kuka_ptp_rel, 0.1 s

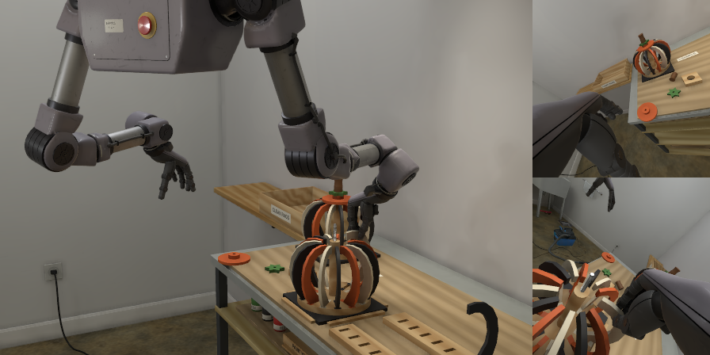R joints 17 4 72 43 -76 -74, 505 -183 191, 1 8 -100, 38 92 8, 2, tips 15 39 124, 21 55 126, 5 55 125, -12 43 56, -28 40 51. L joints -20 14 117 8 -59 7, 372 324 259, 0 0 -100, -100 0 0, 96, tips 15 12 123, 26 -105 124, 5 -106 125, -16 -106 122, -40 -102 103. Torso joints 789. Base. Camera -971 -943 697, 80 57 -21, 58 -82 0

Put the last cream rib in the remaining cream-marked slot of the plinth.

R: PTP_REL {A1 -0.06, A2 0.00, A3 -0.27, A4 0.06, A5 0.24, A6 -0.23}
R: GRIP(0.0)
